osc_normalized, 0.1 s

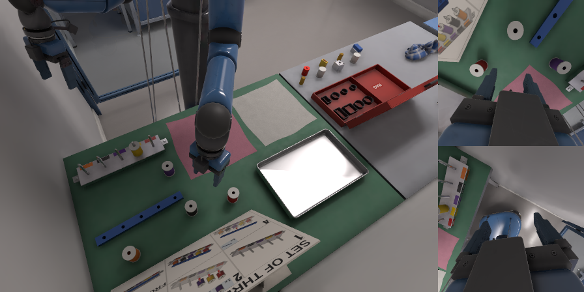R 344 -228 1022, 25 0 -97, 0 -100 0, 94. L 413 310 929, 11 -3 -99, -20 -98 1, 58. Base. Camera 661 440 1530, -49 -19 -85, -40 92 2

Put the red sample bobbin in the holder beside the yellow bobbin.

[0.000, 0.000, 0.000, 0.000, 0.000, 0.000, -1.00, 0.009, 0.130, -0.009, 0.016, 0.044, 0.034, -0.24, 0.000, 0.000, 0.000]
